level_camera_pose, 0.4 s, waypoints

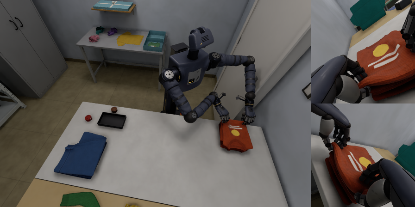R 592 1015 657, 23 94 -26, 44 -34 -83, 28, tips 15 26 124, 21 69 125, 4 68 125, -13 69 122, -28 71 109. L 746 1016 632, -12 94 -32, 11 34 94, 19, tips 15 -32 124, 21 -67 125, 4 -66 125, -13 -62 122, -28 -64 109. Base. Camera 1908, 1 78 63, 100 -2 0
R648754414523594474544466417028t500500500i500500500m500500500r500500500l500500500 L687754408488594468511534594019t500500500i500500500m500500500r500500500l500500500 B500500500

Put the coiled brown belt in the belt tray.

R649746420517597485546478414028i500501500r500501500 L687746414490597479512522597027t500507501m500497500r500493500l500493500
